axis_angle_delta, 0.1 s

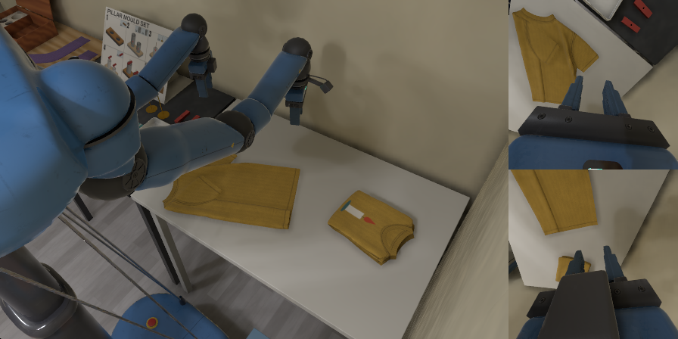R 699 -120 280, 1 1 -100, 90 44 1, 39. L 633 197 282, 0 0 -100, 90 44 0, 39. Base. Camera -83 -667 1129, 48 45 -75, 63 -77 -6

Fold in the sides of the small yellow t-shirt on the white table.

right position: 0.0 0.0 -2.1
left position: 0.0 0.0 -2.2
base: 0.0 0.0 0.0
